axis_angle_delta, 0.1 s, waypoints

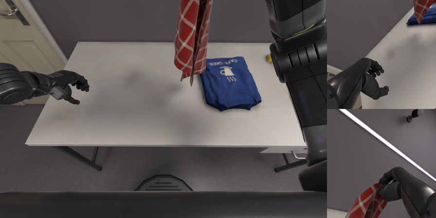R 515 -92 1432, 74 0 -67, 66 -17 73, 0, tips 15 43 122, 21 57 125, 4 58 125, -13 53 121, -28 55 109. L 401 305 1033, 9 -2 -100, -96 25 -9, 42, tips 15 -19 124, 21 -75 125, 4 -75 125, -13 -76 122, -28 -77 109. Base. Head 0 57. Camera 61 4 1470, 54 0 -84, 0 -100 0

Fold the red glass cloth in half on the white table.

right position: 0.0 -0.1 0.0; rotation: -0.81 -0.17 0.55 0.6; thumb: 0.1 0.6 -0.2; index: -0.1 -0.5 -0.1; middle: 0.0 -0.3 -0.1; ring: 0.0 0.1 0.0; little: 0.0 0.0 0.0
left position: 0.0 0.0 0.0; rotation: -0.26 -0.43 -0.86 0.4; gripper: 4.1; thumb: 0.0 0.0 0.0; index: 0.0 0.0 0.0; middle: 0.0 0.1 0.0; ring: 0.0 0.1 0.0; little: 0.0 0.0 0.0
base: 0.1 7.0 0.0
head: 0.0 -0.6
